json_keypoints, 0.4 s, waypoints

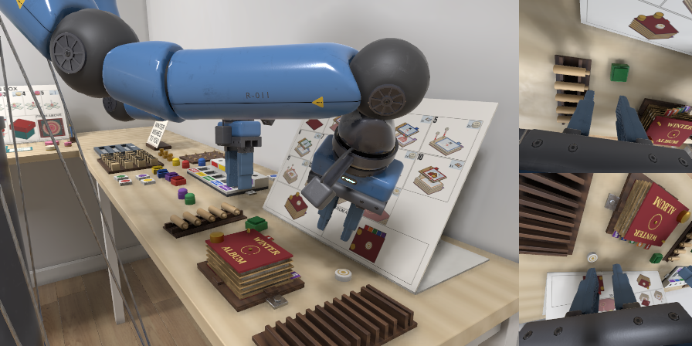R 605 -226 113, -11 49 -86, -88 35 32, 24. L 441 29 97, -1 -14 -99, 62 -78 11, 34. Base. Camera 532 -716 317, -6 96 -26, 100 6 -2
{"right": {"points": [618.1, -285.7, 216.9, 623.8, -234.1, 106.6, 585.4, -218.8, 120.4]}, "left": {"points": [441.6, 45.7, 215.7, 457.4, 7.5, 99.8, 423.9, 49.9, 94.0]}, "base": [0.0, 0.0, 0.000]}

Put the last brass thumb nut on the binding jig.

{"right": {"points": [618.2, -285.6, 216.9, 623.8, -234.1, 106.5, 585.4, -218.8, 120.3]}, "left": {"points": [448.5, 129.9, 213.5, 477.3, 96.6, 98.6, 427.8, 118.3, 92.8]}, "base": [-0.1, 0.0, 0.000]}
